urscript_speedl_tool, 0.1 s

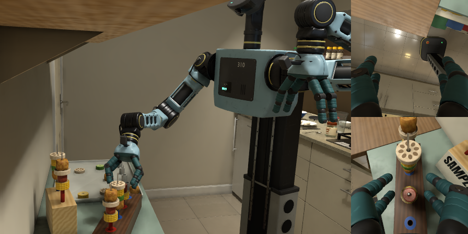R -153 412 1052, -6 77 -64, -100 0 9, 58, tips 19 -37 131, 19 37 131, -19 36 130, -19 -37 131. L 304 121 799, 0 100 0, -50 0 86, 112, tips 19 66 131, 19 -66 131, -19 -66 131, -19 66 131. Base. Camera 548, 1 18 98, 100 -4 0

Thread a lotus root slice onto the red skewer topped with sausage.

speedl(in_tool([-0.011, -0.009, -0.040, 0.00, 0.00, 0.00]), a=5) # right
rq_move(122) # right
set_thumb([0.000, 0.000, 0.000]) # right
set_index([0.000, 0.000, 0.000]) # right
set_middle([0.000, 0.000, 0.000]) # right
set_ring([0.000, 0.000, 0.000]) # right
speedl(in_tool([0.000, 0.000, 0.000, 0.00, 0.00, 0.00]), a=5) # left
rq_move(0) # left
set_thumb([0.000, 0.000, 0.000]) # left
set_index([0.000, 0.000, 0.000]) # left
set_middle([0.000, 0.000, 0.000]) # left
set_ring([0.000, 0.000, 0.000]) # left
set_base([0.000, 0.000, 0.00])
